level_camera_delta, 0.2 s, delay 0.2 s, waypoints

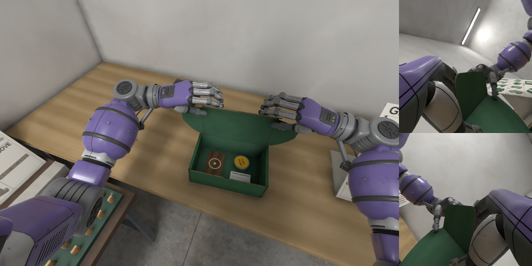R 185 338 340, -69 50 53, -63 -77 -10, 59, tips 16 11 124, 20 86 125, 4 84 125, -12 85 122. L 29 338 379, 86 50 14, -51 77 38, 59, tips 16 -11 124, 20 -87 125, 4 -84 125, -13 -85 121. Base. Camera 570, 0 76 65, 100 0 0

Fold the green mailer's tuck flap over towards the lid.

R500539493510503491501t496497499i501496500m500500500r500500500 L497539494513497503501t497502500i501506500m500500500r500499500 B500500500
